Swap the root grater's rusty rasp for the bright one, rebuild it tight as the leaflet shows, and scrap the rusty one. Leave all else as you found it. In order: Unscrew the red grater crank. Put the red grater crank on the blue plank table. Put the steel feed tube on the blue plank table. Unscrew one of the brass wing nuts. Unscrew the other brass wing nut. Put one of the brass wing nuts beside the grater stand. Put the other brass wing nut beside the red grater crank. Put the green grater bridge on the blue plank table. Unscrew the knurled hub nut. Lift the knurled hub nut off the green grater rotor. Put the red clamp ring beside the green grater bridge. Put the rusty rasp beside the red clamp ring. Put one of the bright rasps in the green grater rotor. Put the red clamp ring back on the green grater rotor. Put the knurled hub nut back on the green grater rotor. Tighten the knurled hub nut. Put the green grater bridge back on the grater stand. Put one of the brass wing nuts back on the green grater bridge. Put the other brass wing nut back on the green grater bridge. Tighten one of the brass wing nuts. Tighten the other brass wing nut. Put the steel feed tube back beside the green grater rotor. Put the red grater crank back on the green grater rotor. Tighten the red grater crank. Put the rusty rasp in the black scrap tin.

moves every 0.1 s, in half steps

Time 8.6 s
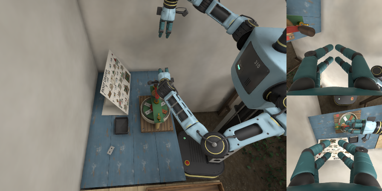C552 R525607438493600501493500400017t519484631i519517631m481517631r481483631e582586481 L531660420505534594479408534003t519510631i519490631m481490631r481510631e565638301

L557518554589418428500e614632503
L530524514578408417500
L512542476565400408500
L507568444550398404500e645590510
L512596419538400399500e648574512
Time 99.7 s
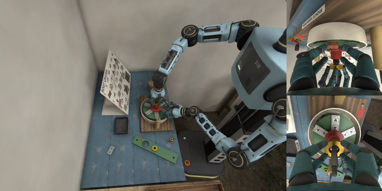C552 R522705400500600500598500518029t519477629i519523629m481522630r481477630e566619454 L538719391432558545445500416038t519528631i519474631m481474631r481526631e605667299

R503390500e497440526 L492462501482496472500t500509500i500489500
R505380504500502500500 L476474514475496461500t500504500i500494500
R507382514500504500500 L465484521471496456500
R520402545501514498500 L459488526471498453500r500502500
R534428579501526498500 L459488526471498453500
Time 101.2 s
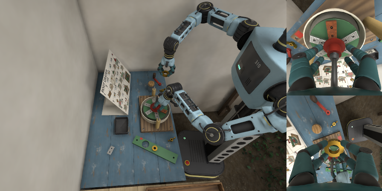C552 R538682442500600500596500472029t519477629i519523629m481522630r481477630e592605492 L526713397472595517449500414056t519536631i519464631m481464631r481536631e580657321

hold
hold
hold
hold
hold
R501498496
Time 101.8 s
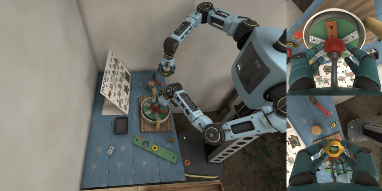C552 R538682443500600500596500471029t519477629i519523629m481522630r481477630e592605492 L526713397472595517449500414056t519536631i519464631m481464631r481536631e580657321

hold
Rt499518494i501468484m501469485r501533484
hold
hold
L504512498
L504526498500498500500
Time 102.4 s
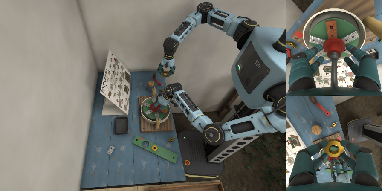C552 R538682442500600500596500472029t519477629i519523629m481522630r481477630e592605492 L526713397472595517449500414056t519536631i519464631m481464631r481536631e580657321

L504532498
L503528497
hold
R503496497 L503508497
hold
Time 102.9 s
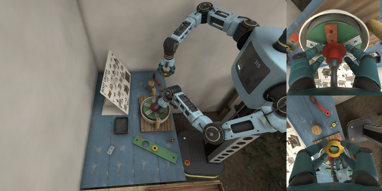C552 R538682442500600500596500472029t519477629i519523629m481522630r481477630e592605492 L526718397472595516450500414056t519536631i519464631m481464631r481536631e581657322

Lt500494500i500506500m500506500r500494500
Lt500497500i500502500m500502500r500498500
Lt500490498i500515497m500515497r500485497
Lt500495500i500505500m500505500r500495500
Lt500495500i500505500m500505500r500495500
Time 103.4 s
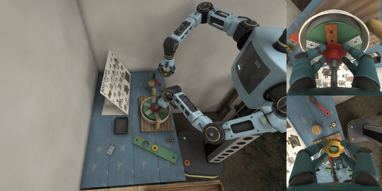C552 R538682442500600500596500472029t519477629i519523629m481522630r481477630e592605492 L526719397472595516450500414038t519528630i519474630m481472630r481528630e581657322

Lt500496501i500502501m500499501r500502501
Lt500488497i500518495m500520495r500480495
Lt500478491i500535484m500537484r500463484
Lt500476488i500538478m500543477r500457477
Lt500509503i500487504m500503500r500497500
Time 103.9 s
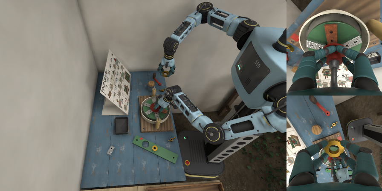C552 R538682442500600500596500472029t519477629i519523629m481522630r481477630e592605492 L526719397472595516450500414000t519509625i519499622m481474631r481526631e581657322

Li500477509r500497500
Lm500504500r500496500
Lr500494500
Lm500506500r500493500
Lm500507499
